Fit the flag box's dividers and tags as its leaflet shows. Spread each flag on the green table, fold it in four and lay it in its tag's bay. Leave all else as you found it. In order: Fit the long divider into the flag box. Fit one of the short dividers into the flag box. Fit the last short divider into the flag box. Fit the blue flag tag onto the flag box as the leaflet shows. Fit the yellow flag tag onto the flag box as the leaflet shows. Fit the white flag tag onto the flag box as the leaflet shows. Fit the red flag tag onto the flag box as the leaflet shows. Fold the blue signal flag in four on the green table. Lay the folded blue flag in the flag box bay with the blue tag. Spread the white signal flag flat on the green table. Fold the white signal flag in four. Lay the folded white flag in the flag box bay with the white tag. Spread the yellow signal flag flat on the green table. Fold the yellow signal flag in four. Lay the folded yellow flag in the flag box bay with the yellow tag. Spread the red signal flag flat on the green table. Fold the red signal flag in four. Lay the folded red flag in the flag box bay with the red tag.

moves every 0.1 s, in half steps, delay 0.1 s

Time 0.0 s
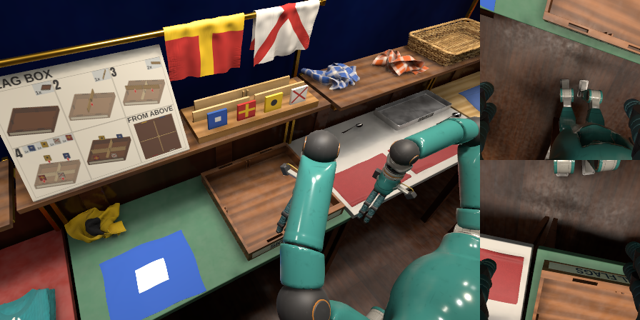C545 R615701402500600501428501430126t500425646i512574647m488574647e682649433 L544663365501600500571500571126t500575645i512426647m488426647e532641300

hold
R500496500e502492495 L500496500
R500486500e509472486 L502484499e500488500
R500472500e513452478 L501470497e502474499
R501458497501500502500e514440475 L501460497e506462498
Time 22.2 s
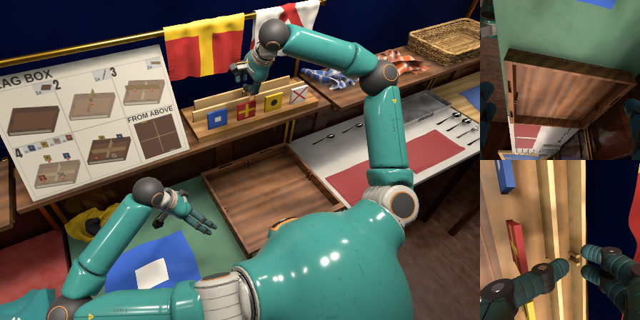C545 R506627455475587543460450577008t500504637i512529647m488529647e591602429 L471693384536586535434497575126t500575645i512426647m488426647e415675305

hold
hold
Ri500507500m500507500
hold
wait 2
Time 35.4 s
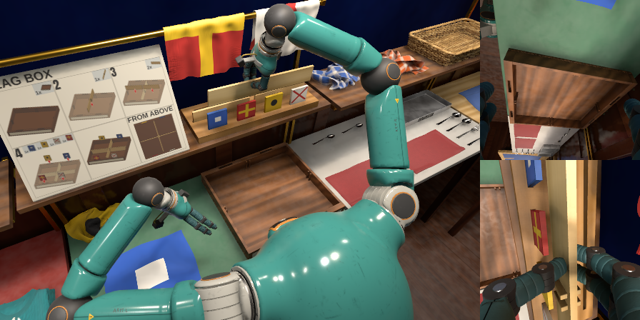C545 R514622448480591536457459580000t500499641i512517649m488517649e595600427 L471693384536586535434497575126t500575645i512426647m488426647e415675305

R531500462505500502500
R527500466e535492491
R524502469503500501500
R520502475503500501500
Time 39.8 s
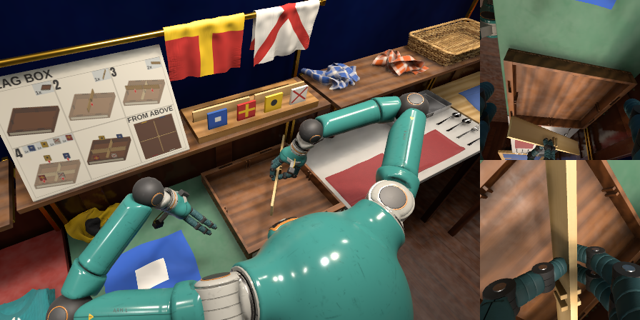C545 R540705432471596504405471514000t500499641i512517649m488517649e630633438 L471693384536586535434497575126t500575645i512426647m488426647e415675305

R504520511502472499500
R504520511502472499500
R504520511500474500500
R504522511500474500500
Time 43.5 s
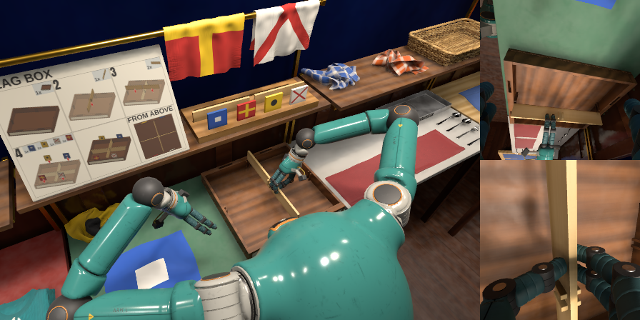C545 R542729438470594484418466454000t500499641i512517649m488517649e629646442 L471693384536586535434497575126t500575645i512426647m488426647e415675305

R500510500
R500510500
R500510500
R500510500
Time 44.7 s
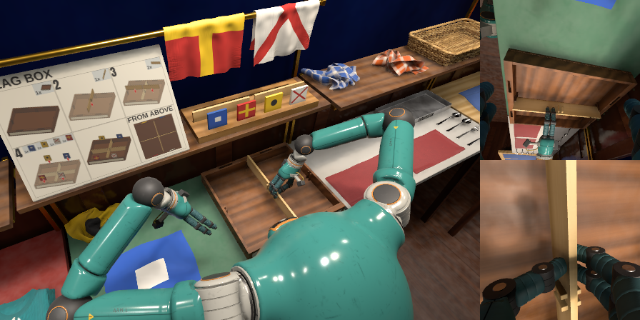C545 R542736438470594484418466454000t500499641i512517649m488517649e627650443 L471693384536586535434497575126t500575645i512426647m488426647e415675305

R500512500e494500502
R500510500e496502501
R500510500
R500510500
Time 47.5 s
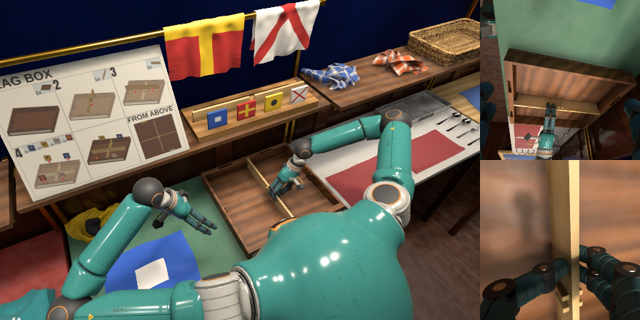C545 R542740438470594484418466454000t500500640i512517649m488517649e626651444 L471693384536586535434497575126t500575645i512426647m488426647e415675305

R500496500
R500494500
hold
hold
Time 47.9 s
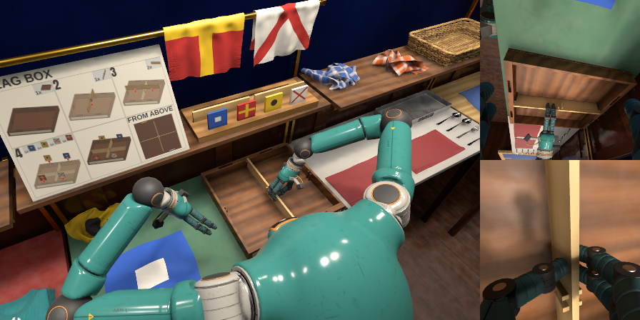C545 R542739438470594484418466454000t500500640i512517649m488517649e626651444 L471692384536586535434497575126t500575645i512426647m488426647e415675305

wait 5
R500502500
R500504500
R500506500
R500506500
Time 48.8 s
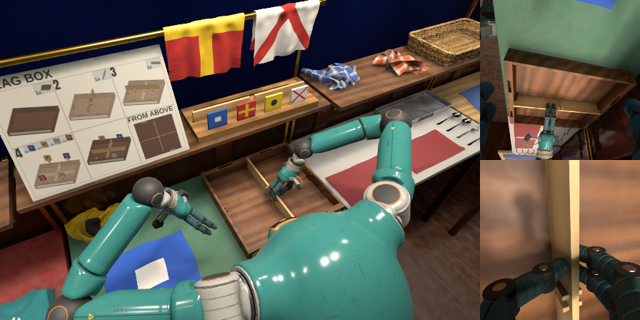C545 R542740438470594484418466454000t500500640i512517649m488517649e626651444 L471692384536586535434497575126t500575645i512426647m488426647e415675305

R500506500
R500506500
R500508500
R500512500
R500514500
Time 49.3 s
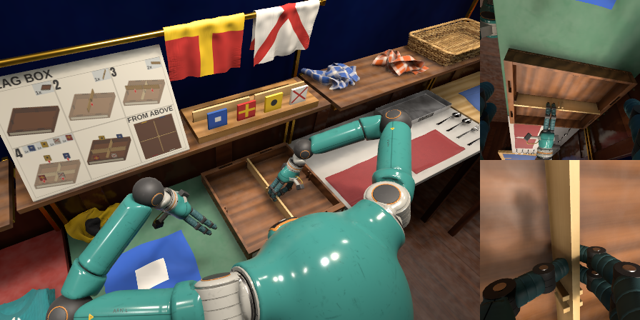C545 R542740438469594484418465454000t500501640i512517649m488518649e626651444 L471692383536586535434497575126t500575645i512426647m488426647e415675305

R500516500
R500518500
R500518500
R499520498
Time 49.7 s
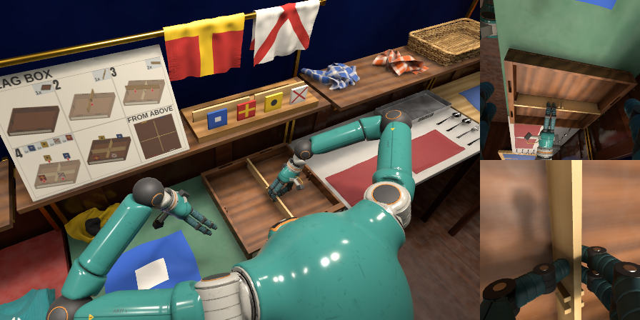C545 R542741438469594484419465454000t500502638i512518649m488518649e626652444 L471693383536586535434497575126t500575645i512426647m488426647e415675305

R499520498
R497522499
hold
R497520497
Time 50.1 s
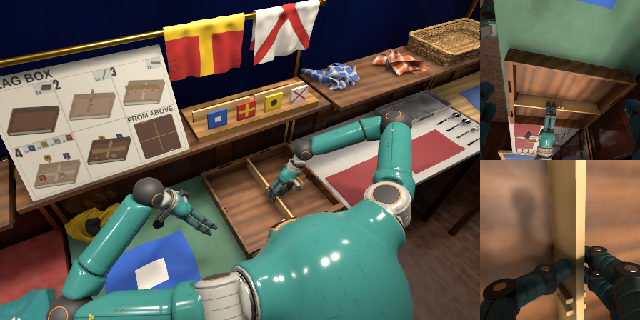C545 R542742439469594484419465454000t500504636i512519649m488519649e627652444 L471693383536586535434497575126t500575645i512426647m488426647e415675305

R497520497
R497520497
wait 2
R497514497
R497510497
R497506497
R497502497
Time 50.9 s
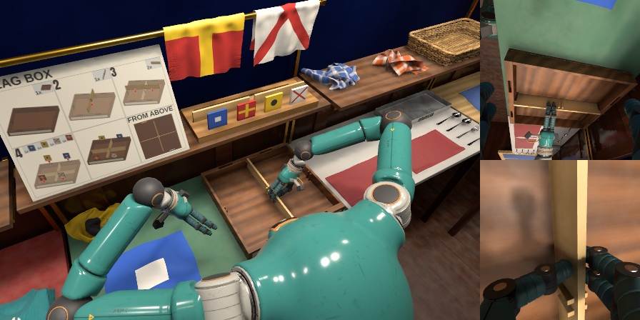C545 R542742439469594484419465454000t500504636i512519649m488519649e627652444 L471693383536586535434497575126t500575645i512426647m488426647e415675305

R497502497
hold
hold
Rt500482507i500513500m500513500
Rt500478509
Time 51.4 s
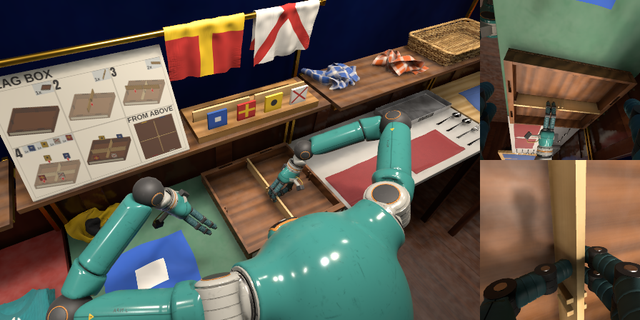C545 R542742439470594484418466454000t500504637i512519649m488519649e626652444 L471692384536586535434497575126t500575645i512426647m488426647e415674305

R497502497t500476508
Rt500487504i500509499m500508499
Rt500499500i500502498m500502498
R500502500t500505500m500500498
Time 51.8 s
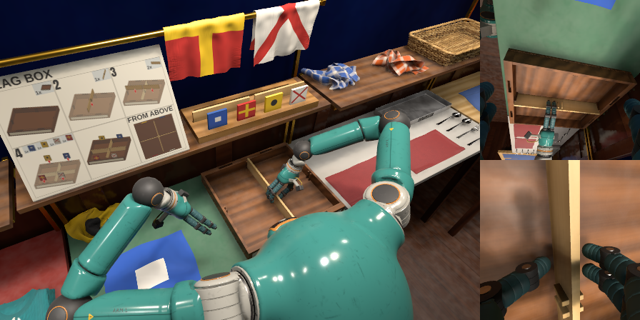C545 R541742438470594484418466454035t500480646i512532649m488532649e626652444 L471692384536586535434497575126t500575645i512426647m488426647e415674305

hold
Ri500499499
hold
Rt500501500
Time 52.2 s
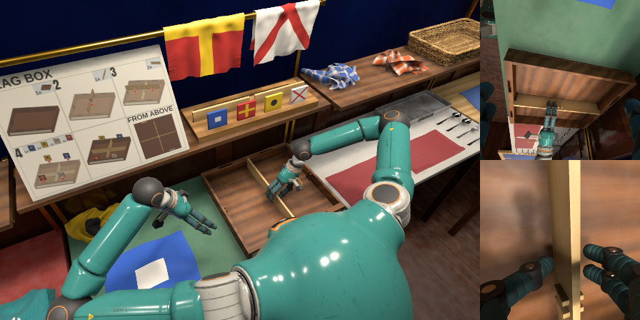C545 R541742438470594484418466454028t500486646i512531647m488531647e626652444 L471692384536586535434497575126t500575645i512426647m488426647e415675305

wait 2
R500480500
R500458500
R502442499500502500500e513466490
R501438497498508501500e517464489
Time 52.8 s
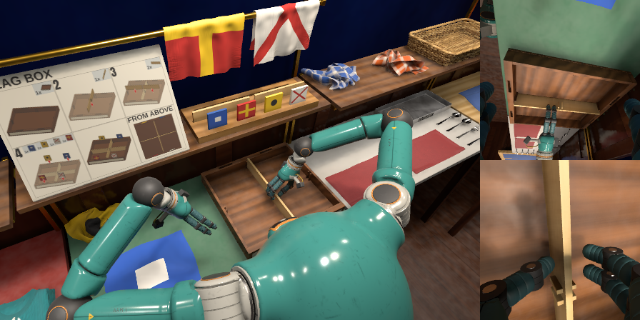C545 R542734438470594484418466454028t500486646i512531647m488531647e628648443 L471692384536586535434497575126t500575645i512426647m488426647e415674305

R505446496498516501500e516470487
R507458495498524501500
R507462495498530501500
R508470493498530501500
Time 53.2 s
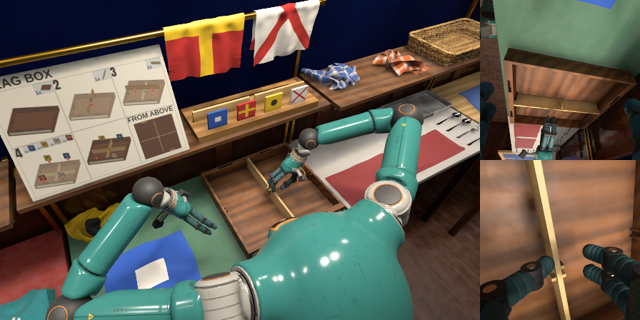C545 R543724438467594488412465469028t500486646i512531647m488531647e632643440 L471692384536586535434497575126t500575645i512426647m488426647e415674305

R508468493498530501500
R508468493498532501500
R508468493498532501500
R508468493498530501500
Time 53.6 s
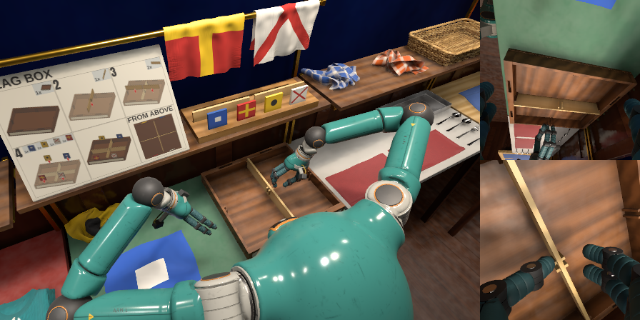C545 R544717436464593496407464491028t500486646i512531647m488531647e637639437 L471692384536586535434497575126t500575645i512426647m488426647e415675305

R508468493498530501500
R508468493498532501500
R509468495499532503500
R508468493499532503500
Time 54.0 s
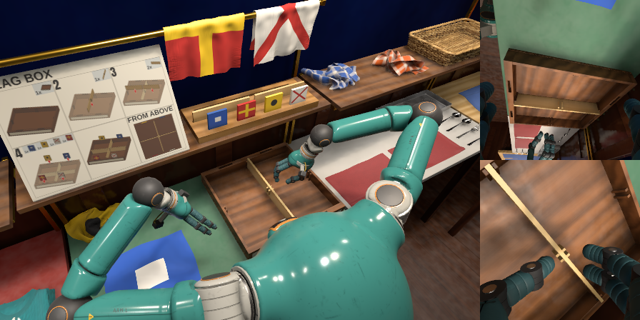C545 R546710435463593504408463513028t500486646i512531647m488531647e640636433 L471692384536586535434497575126t500575645i512426647m488426647e415675305

R508466493498530501500
R509462495497530499500
R507458495500532500500
R507454497500532500500
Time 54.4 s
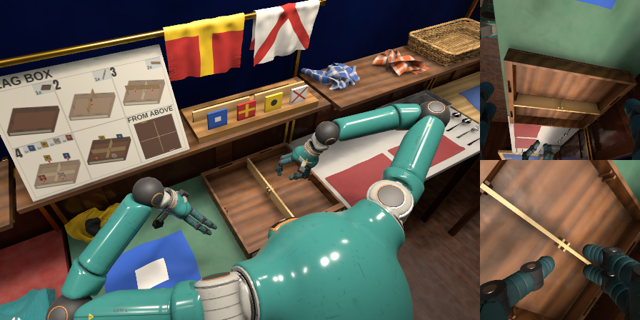C545 R548702434464593512414462534028t500486646i512531647m488531647e642633431 L471693384536586535434497575126t500575645i512426647m488426647e415675305

R509450496500530500500
R509450496499530498500
R509450496497532499500e498474490
R508450499498532501500
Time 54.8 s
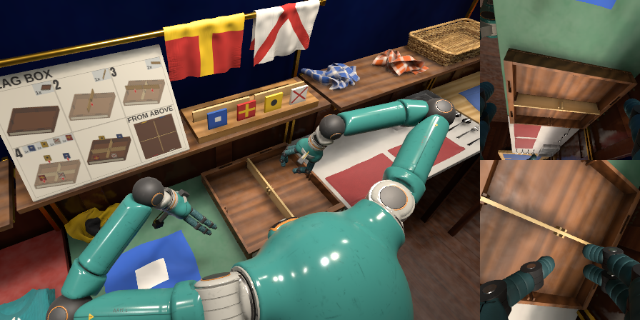C545 R550691434469593520424463553028t500486646i512531647m488531647e643629429 L471693384536586535434497575126t500575645i512426647m488426647e415675305

R508450499500530500500
R507450497499530498500
R507450497499532498500
R508450499500530500500
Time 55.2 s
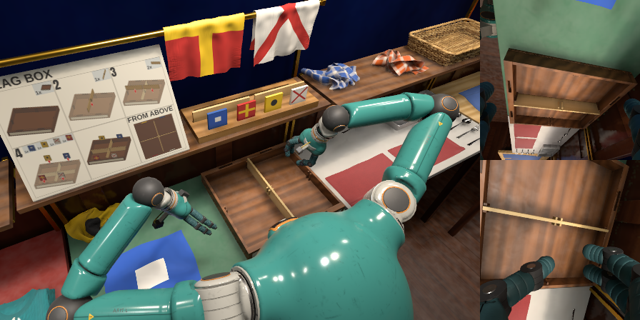C545 R552680433474593527439463570028t500486646i512531647m488531647e641625428 L471693384536586535434497575126t500575645i512426647m488426647e415675305

R509444501500526500500
R506436504500522500500
R504426509500516500500
R503418514503510501500
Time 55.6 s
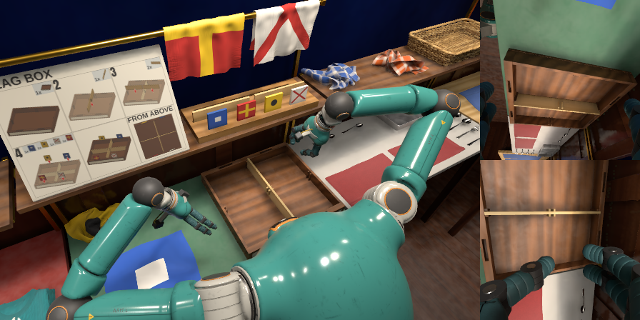C545 R553666435479593531451463579028t500486646i512531647m488531647e640621427 L471692384536586535434497575126t500575645i512426647m488426647e415675305

R502412516503508501500
R502412516503506501500e484474493
R500414517503506501500e484472493
R497416520503506501500e480474497
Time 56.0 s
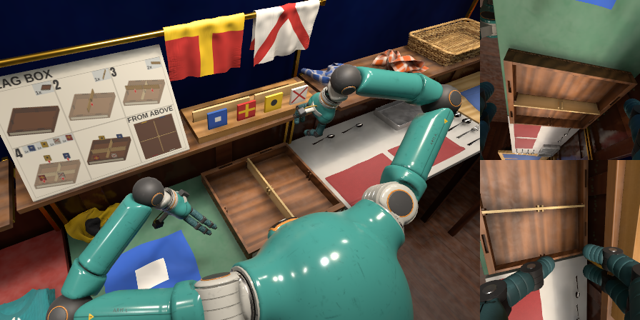C545 R554647438479592534456461581028t500486646i512531647m488531647e637616426 L471693384536586535434497575126t500575645i512426647m488426647e415675305

R491424533503504501500e473476502
R484436547503502501500
R476444561505502502500
R471452569
